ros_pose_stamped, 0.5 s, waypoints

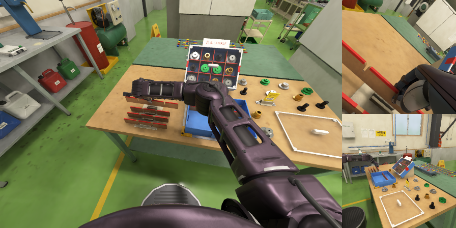R 579 113 66, 4 -1 -100, 98 -18 4, 0, tips 12 36 103, 20 45 105, 5 45 104, -8 34 50, -18 33 45. Base. Head 0 52. Camera 127 0 529, 62 0 -79, 0 -100 0
pose: {position: {x: 0.5791, y: 0.1132, z: 0.0657}, orientation: {x: 0.767, y: 0.641, z: 0.012, w: 0.013}}
gripper: {position: 0.0000}
thumb: {thumb_x: 0.0119, thumb_y: 0.0360, thumb_z: 0.1031}
index: {index_x: 0.0197, index_y: 0.0452, index_z: 0.1052}
middle: {middle_x: 0.0050, middle_y: 0.0452, middle_z: 0.1045}
ring: {ring_x: -0.0083, ring_y: 0.0335, ring_z: 0.0504}
little: {little_x: -0.0177, little_y: 0.0328, little_z: 0.0454}
base: {forward: 0.0000, left: 0.0000, turn_left: 0.000}
head: {pan: 0.000, tilt: 0.907}

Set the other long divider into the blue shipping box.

pose: {position: {x: 0.5532, y: 0.0328, z: 0.1257}, orientation: {x: 0.768, y: 0.641, z: 0.011, w: 0.013}}
thumb: {thumb_x: 0.0199, thumb_y: 0.0730, thumb_z: 0.0761}
index: {index_x: 0.0145, index_y: 0.0233, index_z: 0.0925}
middle: {middle_x: 0.0039, middle_y: 0.0256, middle_z: 0.0911}
ring: {ring_x: -0.0082, ring_y: 0.0340, ring_z: 0.0483}
little: {little_x: -0.0177, little_y: 0.0338, little_z: 0.0435}
head: {pan: 0.000, tilt: 0.905}
